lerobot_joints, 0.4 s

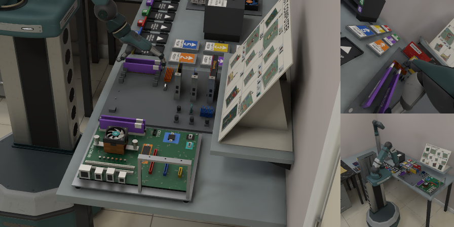R joints -89 38 130 -25 0, 54 460 37, -1 0 -100, 3 100 0, 96, tips 15 -34 109, 22 127 109, 4 127 111. Torso joints 624. Base. Camera 1627 804 1040, -79 -12 -60, -17 99 2
{"j1.pos": -88.8, "j2.pos": 37.8, "j3.pos": 130.5, "j4.pos": -25.2, "j5.pos": 0.5, "grip.pos": 100, "thumb_x.pos": 15.4, "thumb_y.pos": -33.8, "thumb_z.pos": 109.1, "index_x.pos": 21.6, "index_y.pos": 127.3, "index_z.pos": 109.1, "middle_x.pos": 4.2, "middle_y.pos": 126.8, "middle_z.pos": 111.0, "t1.pos": 624.1, "forward.pos": 0.0, "left.pos": 0.0, "turn_left.pos": 0.0}

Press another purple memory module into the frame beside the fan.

{"j1.pos": -88.8, "j2.pos": 39.3, "j3.pos": 130.0, "j4.pos": -26.5, "j5.pos": 0.5, "grip.pos": 100, "thumb_x.pos": 15.5, "thumb_y.pos": -33.9, "thumb_z.pos": 109.1, "index_x.pos": 21.7, "index_y.pos": 127.7, "index_z.pos": 108.8, "middle_x.pos": 4.2, "middle_y.pos": 126.3, "middle_z.pos": 111.4, "t1.pos": 624.1, "forward.pos": -0.2, "left.pos": 0.0, "turn_left.pos": 0.0}
